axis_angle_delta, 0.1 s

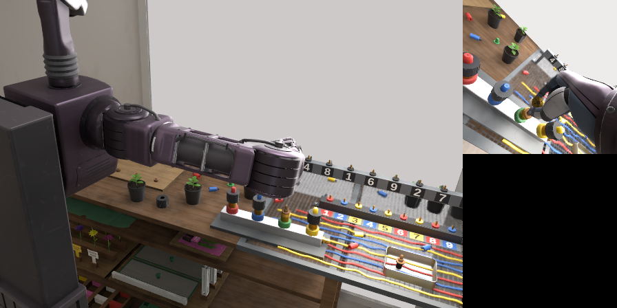R 452 -353 153, 0 0 -100, 98 19 0, 11, tips 13 22 105, 13 54 106, 5 37 59, -8 34 52, -18 33 47. Base. Camera -481 -747 773, 76 46 -45, 54 -84 5

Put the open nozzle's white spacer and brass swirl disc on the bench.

position: -1.2 5.1 1.6; rotation: 0.02 0.01 -1.00 5.2; gripper: 0.0; thumb: 0.0 0.7 -0.2; index: 0.1 -0.6 -0.2; middle: 0.0 0.0 0.0; ring: 0.0 0.0 0.0; little: 0.0 0.0 0.0
base: 0.0 0.0 0.0
